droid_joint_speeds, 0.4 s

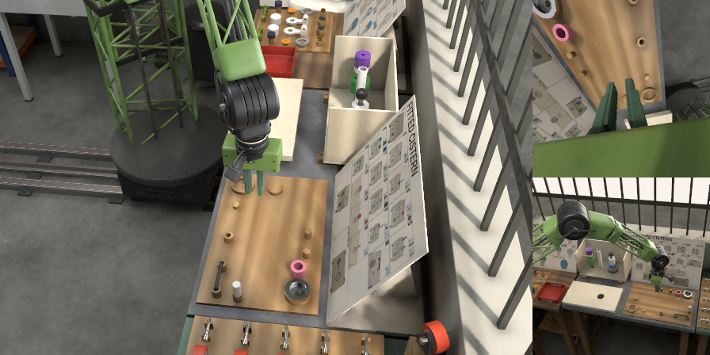R joints 14 59 76 1 45 31, 1004 -238 941, 0 1 -100, -72 -69 0, 15. Torso joints 783. Base. Camera 1702 -682 1819, -58 39 -71, 58 82 -2

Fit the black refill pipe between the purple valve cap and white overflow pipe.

[0.17, 0.25, -0.46, -0.01, 0.22, -0.25, 0.85, 0.000, 0.000, 0.000, 0.000]
